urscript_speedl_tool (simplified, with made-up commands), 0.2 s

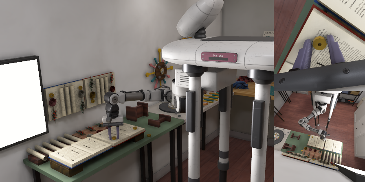R -157 639 1493, 0 100 0, -100 0 -8, 30. Base. Camera 723, -1 25 97, 100 5 0

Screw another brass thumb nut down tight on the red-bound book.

speedl(in_tool([0.001, 0.000, 0.000, 0.00, 0.00, -1.97]), a=5)
rq_move(185)
set_base([0.000, 0.000, 0.00])
